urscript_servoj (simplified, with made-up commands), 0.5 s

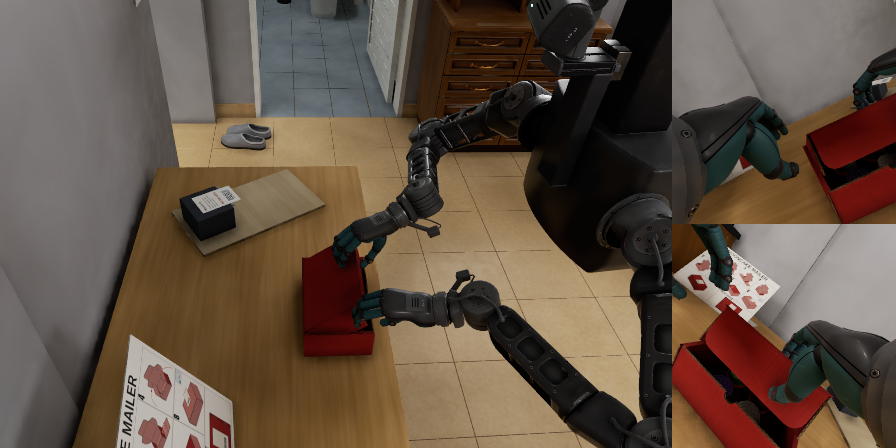R joints 30 44 -60 132 -6 -68 63, 482 -69 146, 43 12 -89, 87 22 45, 49, tips 16 14 125, 21 79 125, 4 78 125, -12 79 121. L joints 47 63 -76 137 -7 -55 91, 481 115 175, 47 -30 -83, -85 11 -52, 49, tips 15 -15 124, 21 -79 125, 4 -79 125, -13 -79 122. Torso joints 280. Base. Camera 710 764 1017, -16 -73 -66, -98 18 5
right: servoj([0.5301, 0.7635, -1.0491, 2.2994, -0.0971, -1.1835, 1.0985])
right: rq_move(125)
right: set_thumb([0.016, 0.014, 0.125])
right: set_index([0.021, 0.079, 0.125])
right: set_middle([0.004, 0.078, 0.125])
right: set_ring([-0.012, 0.079, 0.121])
left: servoj([0.8258, 1.1014, -1.3240, 2.3882, -0.1279, -0.9516, 1.5879])
left: rq_move(124)
left: set_thumb([0.015, -0.015, 0.124])
left: set_index([0.021, -0.079, 0.125])
left: set_middle([0.004, -0.079, 0.125])
left: set_ring([-0.013, -0.079, 0.122])
set_torso([0.280])
set_base([0.000, 0.000, 0.0000])

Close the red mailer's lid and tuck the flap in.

right: servoj([0.4779, 0.7632, -1.0739, 2.2678, -0.1761, -1.1379, 1.1315])
right: rq_move(158)
right: set_thumb([0.014, 0.016, 0.125])
right: set_index([0.022, 0.078, 0.125])
right: set_middle([0.004, 0.079, 0.125])
left: servoj([1.0038, 0.8342, -1.4198, 2.2952, 0.1630, -1.1394, 1.2380])
left: set_index([0.021, -0.080, 0.125])
